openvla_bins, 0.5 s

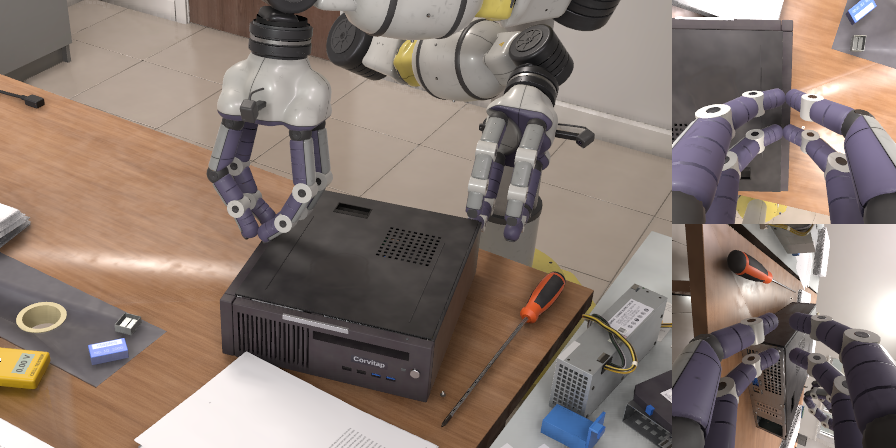R 238 -12 1544, -31 79 -53, -10 -58 -81, 14, tips 29 -20 235, 29 20 234, -29 20 234, -29 -20 234. L -97 -6 1455, -9 93 34, -95 -19 25, 0, tips 29 14 233, 29 -11 233, -29 -13 233, -29 10 233. Camera 930, 2 -84 -55

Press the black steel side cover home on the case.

128 128 128 128 128 128 17 128 128 128 128 128 128 128 128 128 128 128 128 117 129 132 124 128 130 0 128 129 129 128 127 129 128 126 130 128 131 130
